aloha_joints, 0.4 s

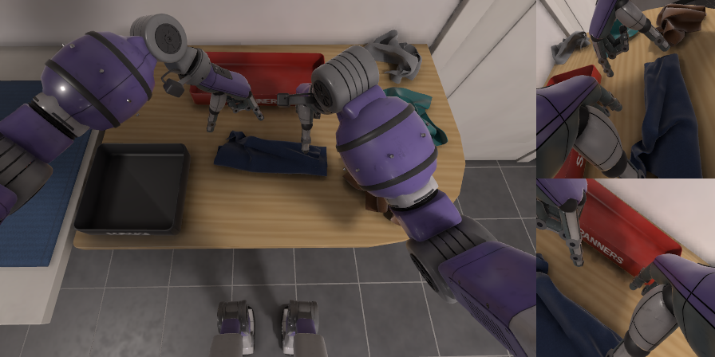R joints 44 15 -30 107 12 -91 32, 479 -75 75, -17 4 -98, 98 6 -17, 72, tips 15 -12 123, 15 105 123, 6 44 74, -10 41 66. L joints 69 31 -54 82 78 -69 -34, 495 72 72, -18 1 -98, -32 94 7, 71, tips 15 12 123, 16 -106 124, 6 -43 74, -10 -40 66. Torso joints 447. Base. Head 0 66. Camera 139 0 558, 41 0 -91, 0 -100 0
[1.209, 0.542, -0.948, 1.428, 1.368, -1.205, -0.597, 0.74, 0.015, 0.012, 0.123, 0.016, -0.106, 0.124, 0.006, -0.043, 0.074, -0.010, -0.040, 0.066, 0.762, 0.258, -0.528, 1.874, 0.211, -1.587, 0.556, 0.75, 0.015, -0.012, 0.123, 0.015, 0.105, 0.123, 0.006, 0.044, 0.074, -0.010, 0.041, 0.066, 0.447, 0.000, 0.000, 0.000, -0.001, 1.153]

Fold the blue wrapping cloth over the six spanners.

[1.088, 0.686, -0.950, 1.787, 1.083, -1.071, -0.065, 0.74, 0.015, 0.012, 0.123, 0.015, -0.105, 0.124, 0.006, -0.043, 0.074, -0.010, -0.040, 0.066, 0.659, 0.303, -0.510, 2.017, 0.219, -1.542, 0.567, 0.74, 0.015, -0.012, 0.122, 0.015, 0.105, 0.123, 0.006, 0.044, 0.074, -0.010, 0.041, 0.067, 0.447, 0.000, 0.000, 0.000, -0.001, 1.150]
